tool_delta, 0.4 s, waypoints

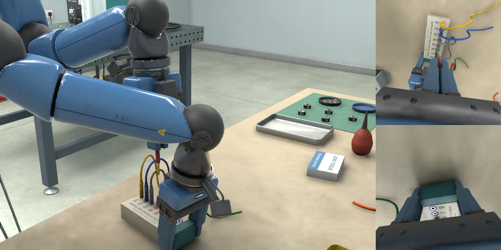R -12 463 663, -14 98 15, -73 0 -68, 60. L -54 312 733, 7 99 -12, 73 3 68, 7. Base. Camera 482, 0 36 93, 100 0 0

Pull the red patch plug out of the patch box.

R502500500500500500518 L497539441492488486493 B500500500
